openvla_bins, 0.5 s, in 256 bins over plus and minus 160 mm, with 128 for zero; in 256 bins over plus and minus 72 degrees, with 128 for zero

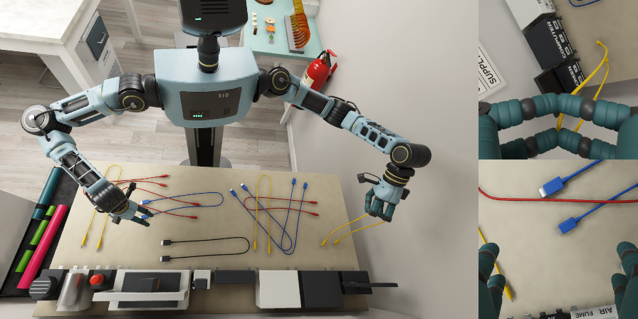R -409 213 832, -13 46 88, 97 25 1, 112, tips 19 -66 131, 19 66 131, -19 66 131, -19 -66 131. L 420 178 691, -18 86 48, 38 -39 84, 0, tips 19 5 108, 19 -6 108, -19 -6 108, -19 6 108. Base. Camera 984, 13 -45 -88

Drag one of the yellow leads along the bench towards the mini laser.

128 128 128 128 128 128 255 128 128 128 128 128 128 128 128 128 128 128 128 83 117 87 118 161 147 0 128 128 128 128 128 128 128 128 128 128 128 128 128 128 128
